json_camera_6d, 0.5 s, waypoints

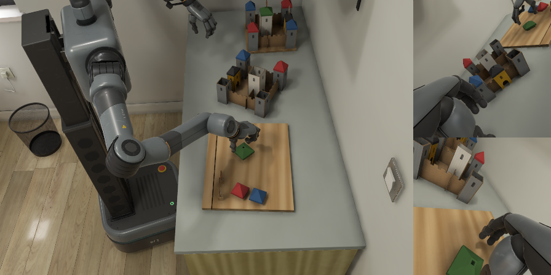R 137 18 1462, 8 63 77, 78 -52 35, 76, tips 17 0 124, 28 93 125, 6 93 125, -13 40 67. L -20 -469 1740, 9 63 77, -85 -35 38, 45, tips 17 -16 123, 26 -78 124, 6 -78 124, -15 -78 121. Base. Camera 1232, -8 -63 -77
{"right": {"position": [0.137, 0.018, 1.462], "rotation": [-0.621, -0.574, 0.533, 0.780, -0.521, 0.348], "gripper": 0.076, "thumb": [0.017, 0.000, 0.124], "index": [0.028, 0.093, 0.125], "middle": [0.006, 0.093, 0.125], "ring": [-0.013, 0.040, 0.067]}, "left": {"position": [-0.020, -0.469, 1.740], "rotation": [-0.511, 0.692, -0.510, -0.855, -0.348, 0.385], "gripper": 0.045, "thumb": [0.017, -0.016, 0.123], "index": [0.026, -0.078, 0.124], "middle": [0.006, -0.078, 0.124], "ring": [-0.015, -0.078, 0.121]}, "base": [0.000, 0.000, 0.000]}

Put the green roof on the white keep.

{"right": {"position": [0.140, 0.036, 1.484], "rotation": [-0.614, -0.573, 0.542, 0.785, -0.517, 0.341], "gripper": 0.067, "thumb": [0.017, 0.005, 0.124], "index": [0.028, 0.090, 0.125], "middle": [0.006, 0.090, 0.125], "ring": [-0.013, 0.040, 0.066]}, "left": {"position": [-0.019, -0.469, 1.740], "rotation": [-0.511, 0.692, -0.510, -0.855, -0.349, 0.384], "gripper": 0.046, "thumb": [0.017, -0.016, 0.123], "index": [0.026, -0.078, 0.124], "middle": [0.006, -0.078, 0.124], "ring": [-0.016, -0.079, 0.121]}, "base": [0.000, 0.000, -0.001]}
